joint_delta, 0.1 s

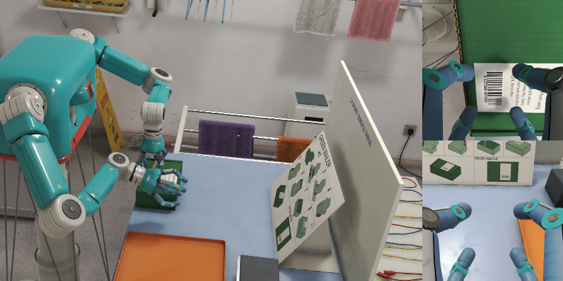R joints 33 46 -65 126 -24 -79 -142, 480 -197 139, 95 -1 -31, -22 -72 -66, 60, tips 0 -37 124, 37 0 124, 0 37 123, -37 0 123. L joints 68 14 -68 95 -112 97 135, 363 -16 102, 1 1 -100, 71 71 2, 55, tips 0 35 123, 33 0 123, 0 -33 123, -36 0 124. Torso joints 561. Base. Camera 574 -1538 1087, -1 87 -49, 99 6 9

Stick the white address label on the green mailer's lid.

R500499500499500500500501t500500500i501500500m500501500r499500500 L493574524579527522501507t500502500i504500500m500496500r498500499
